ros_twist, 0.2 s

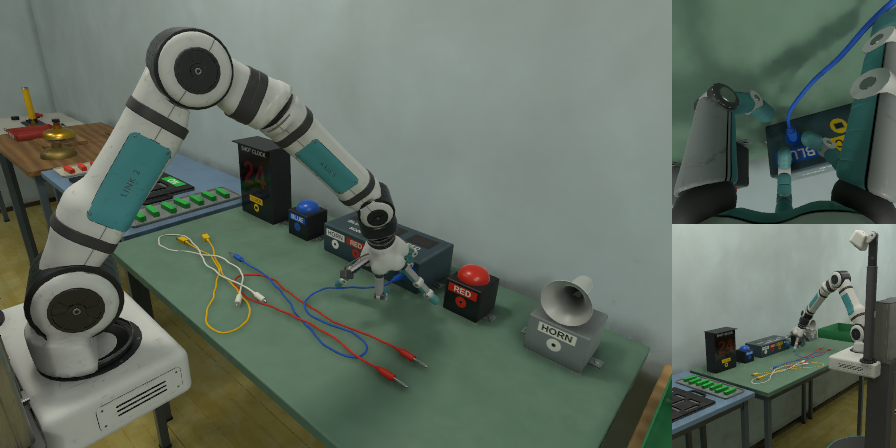R 654 -122 43, 42 9 -90, 83 36 42, 50, tips 0 -30 132, 113 -37 129, 17 24 132, -22 31 134, -111 -36 131. Base. Camera -67 -646 582, 65 64 -41, 70 -71 2

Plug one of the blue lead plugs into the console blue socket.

twist: {linear: {x: -0.080, y: 0.022, z: 0.115}, angular: {x: -0.02, y: 0.23, z: 0.08}}
gripper: {position: 0.048}
thumb: {thumb_x: 0.000, thumb_y: 0.000, thumb_z: 0.000}
index: {index_x: 0.000, index_y: 0.000, index_z: 0.000}
middle: {middle_x: 0.000, middle_y: 0.000, middle_z: 0.000}
ring: {ring_x: 0.010, ring_y: -0.021, ring_z: -0.004}
little: {little_x: 0.000, little_y: 0.000, little_z: 0.000}
cmd_vel: {linear: {x: 0.000, y: 0.000}, angular: {z: 0.00}}
